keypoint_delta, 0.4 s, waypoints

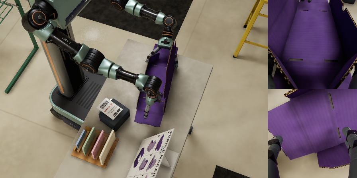R 43 1718 920, 0 100 7, 53 -7 85, 120, tips 0 -68 148, 12 65 150, -12 72 147. L 105 1729 1193, -20 50 -84, -97 1 24, 126, tips 0 84 140, 12 -84 139, -12 -77 145. Base. Camera 1767, -3 86 51, 100 3 0

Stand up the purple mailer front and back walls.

R486490459453505581562486478t500493498i500508497m500501499 L499503500500500500500501501t500490505i500500500m500516505 B500500500
